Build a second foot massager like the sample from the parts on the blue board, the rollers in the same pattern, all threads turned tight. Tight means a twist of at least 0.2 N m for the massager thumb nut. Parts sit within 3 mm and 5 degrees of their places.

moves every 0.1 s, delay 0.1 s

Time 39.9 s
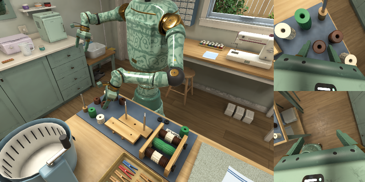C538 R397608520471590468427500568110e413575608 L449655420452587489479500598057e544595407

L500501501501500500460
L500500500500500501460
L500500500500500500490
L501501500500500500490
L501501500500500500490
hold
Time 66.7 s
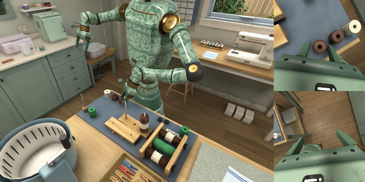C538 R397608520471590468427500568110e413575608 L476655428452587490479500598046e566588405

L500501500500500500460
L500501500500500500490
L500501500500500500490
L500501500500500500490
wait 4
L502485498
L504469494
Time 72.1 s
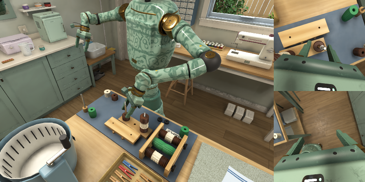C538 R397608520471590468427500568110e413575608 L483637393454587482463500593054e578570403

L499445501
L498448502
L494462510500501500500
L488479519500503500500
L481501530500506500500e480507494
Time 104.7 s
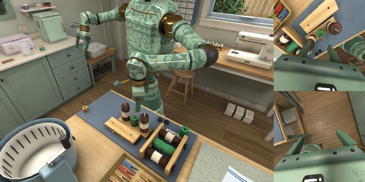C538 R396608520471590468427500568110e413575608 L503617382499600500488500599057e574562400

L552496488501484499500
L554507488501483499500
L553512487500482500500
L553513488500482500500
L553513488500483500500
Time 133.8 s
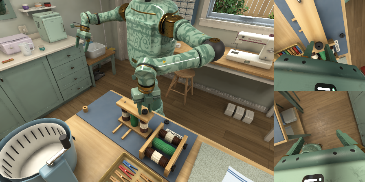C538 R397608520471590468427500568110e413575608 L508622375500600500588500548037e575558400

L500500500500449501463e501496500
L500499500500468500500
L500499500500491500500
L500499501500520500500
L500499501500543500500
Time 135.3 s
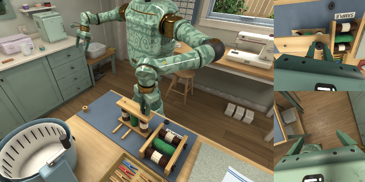C538 R397608520471590469427500568110e413575608 L508622374500600500541500409026e575559400

L500499501500554500500
L500500501500554500500
L499499501500555500500
L499499501500555500500
L499499501500554500500
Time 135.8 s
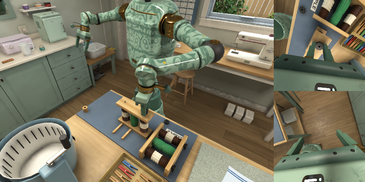C538 R397608520471590469427500568110e413575608 L508622374500600500444500417026e575560400

L499499501500554500500
L499500501500554500500
L500500501500555500500e500499500
L500499501500555500500
L500499501500554500500
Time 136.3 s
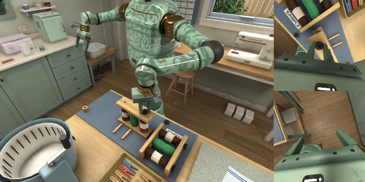C538 R397608520471590469427500568110e413575608 L508622374500600500400500504026e575561400

L500499501500554500500
L500499501500554500500
L500499501500554500500
L500499501500554500500
L500499501500555500500
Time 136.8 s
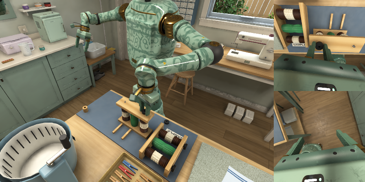C538 R397608520471590469427500568110e413575608 L508622374500600500451500587026e575562400

L500499501500551500500
L500499501500532500500
L500499501500512500500
hold
hold
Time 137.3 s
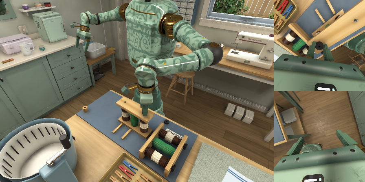C538 R397608520471590469427500568110e413575608 L508622374500600500498500600026e575563400

L500499501500499500511
L500499501500495500500
L500499501500476500500e499495499
L501500500500457500500
L501499499499448500500
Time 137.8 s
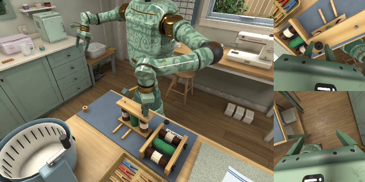C538 R397608520471590468427500568110e413575608 L507622375500600500465500594037e575562400

L501500500500446500500
L500500500500446500500
L500499500500446500500
L500499500500446500500
L501500501500446500500
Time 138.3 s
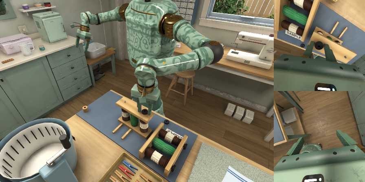C538 R397608520471590468427500568110e413575608 L508622374500600500402500520037e575561400

L500500501500445500500
L500499500500446500500
L500499500500446500500
L501500500500446500500
L501500500500446500500
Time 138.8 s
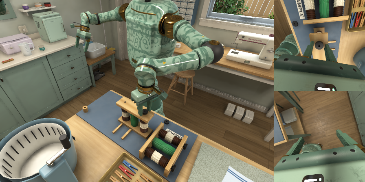C538 R397608520471590468427500568110e413575608 L508622375500600500431500427037e575561400

L500499500500446500500e501495500
L500499501500446500500
L500499501500446500500
L500500500500446500500
L500499500500446500500
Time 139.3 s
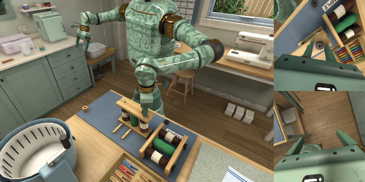C538 R397608520471590468427500568110e413575608 L508622375500600500525500403037e575559400

L500499500500446500500
L500499501500446500500
L501500501499446501500
L501500500499446501500
L501499500500446500500
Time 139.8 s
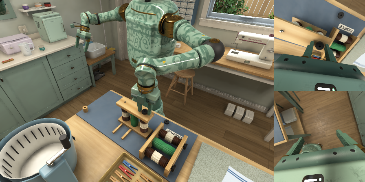C538 R397608520471590468427500568110e413575608 L508622375500600500595500470037e575559400

L500499500501446500500
L500500500500446500500e498495499
L500500500500446501500
L500499501500446501500
L501499501500450500463
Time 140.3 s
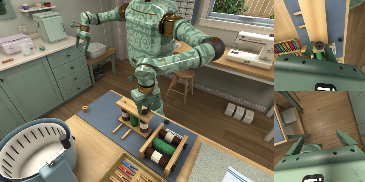C538 R397608520471590468427500568110e413575608 L508622375500600500576500565037e575557400

L500499500500468500500
L500500500500491500500
L500500500500520500500
L500500500500543500500
L500500500500552500500
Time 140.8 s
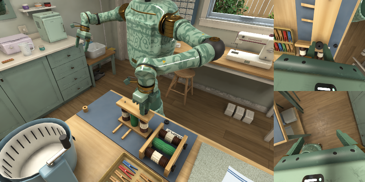C538 R397608520471590468427500568110e413575608 L508622375500600500578500562026e575558400

L500500500500554500500
L500500500500554500500
L500500500500555500500
L500500500500555500500
L500500500500554500500
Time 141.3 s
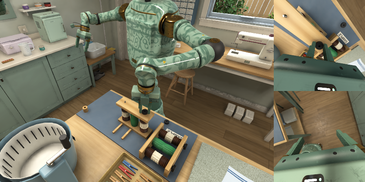C538 R397608520471590468427500568110e413575608 L508622375500600500594500466026e575559400

L500500500500554500500e501497500
L500500500500554500500
L499500500500554500500
L499500500499555500500
L499500501499555500500
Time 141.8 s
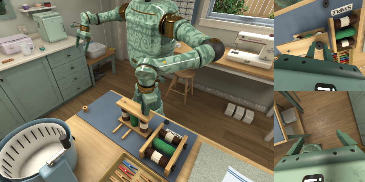C538 R397608520471590468427500568110e413575608 L508622374500600500521500402026e575559400

L500500501500554500500
L500500501500554500500
L500500501500554500500
L499500501500554500500
L499500501499555500500
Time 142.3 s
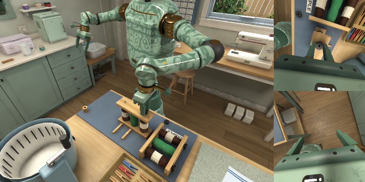C538 R397608520471590469427500568110e413575608 L508622374500600501429500430026e575560400

L499500501499555500500
L500500501500554500500
L500500501500554500500
L500500501500554500500
L500500501500554499500e500499500
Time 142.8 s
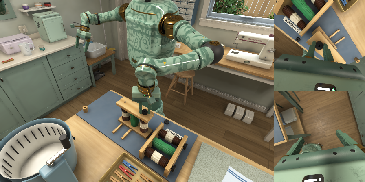C538 R397608520471590469427500568110e413575608 L508622374500600500403500524026e575562400

L500500501500555499500
L500500501500555500500
L500500501500554500500
L500500501500554500500
L500500501500551499500
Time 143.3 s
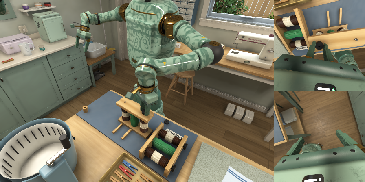C538 R397608520471590469427500568110e413575608 L508622374500600500469500595026e575562400

L500500501500532499500
L500500501500512500500
hold
hold
L500500501500499500511
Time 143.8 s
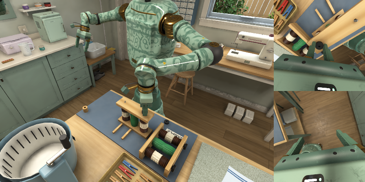C538 R397608520471590468427500568110e413575608 L508622374500600500498500600026e575563400

L500500501500494500500
L500500500500476500500
L501500500500457501500
L501500500500448501500
L501499500500446500500e499494499
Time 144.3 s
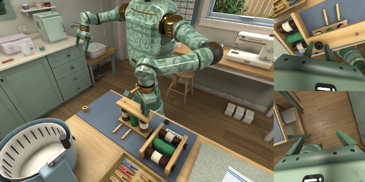C538 R397608520471590468427500568110e413575608 L508622375500600500447499585037e575562400

L500499500500446500500
L500499500500446500500
L500500500500446500500
L500500500500446500500
L500499500500446500500
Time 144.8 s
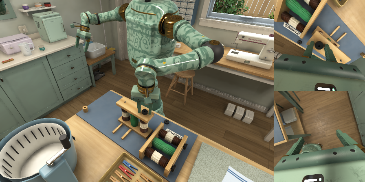C538 R397608520471590468427500568110e413575608 L508622375500600500400500500037e575561400

L500499500500446500500
L500500500500446500500
L501500501500446500500
L501500501500446500500
L500499500500446500500
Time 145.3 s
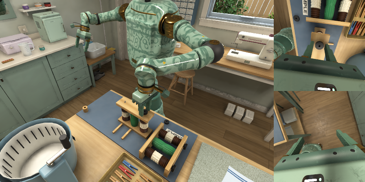C538 R397608520471590468427500568110e413575608 L508622375500600500447500415037e575560400

L500499500500446500500
L500500500500446500500
L500500500500446500500
L500499501500446501500e501495500
L501499501500446501500
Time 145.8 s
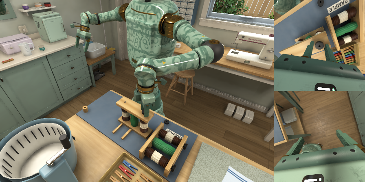C538 R397608520471590469427500568110e413575608 L507622375500600500544500410037e575559400

L501499500500446500500
L500500500500446500500
L500500500500446500500
L500500500500447500500
L500499500500446501500
